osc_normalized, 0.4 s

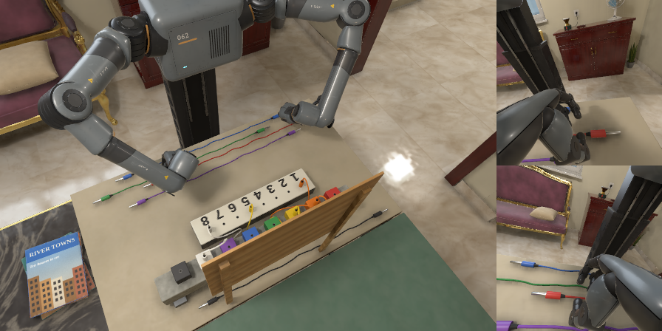R 303 -259 882, -2 -36 -93, -94 31 -10, 13, tips 17 26 108, 26 67 109, 6 44 75, -13 40 67. L 292 289 878, -4 41 -91, 94 33 11, 13, tips 17 -26 108, 26 -67 109, 6 -43 75, -13 -40 67. Base. Camera 931 -297 1896, -44 26 -86, 47 88 3

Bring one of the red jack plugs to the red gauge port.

[-0.027, -0.078, -0.091, -0.089, 0.033, 0.039, 0.72, 0.000, 0.000, 0.000, 0.000, 0.000, 0.000, 0.000, 0.000, 0.000, 0.000, 0.000, 0.000, -0.011, -0.003, -0.052, 0.009, 0.041, -0.066, 0.72, 0.000, 0.000, 0.000, 0.000, 0.000, 0.000, 0.000, 0.000, 0.000, 0.000, 0.000, 0.000, 0.000, 0.000, 0.000]
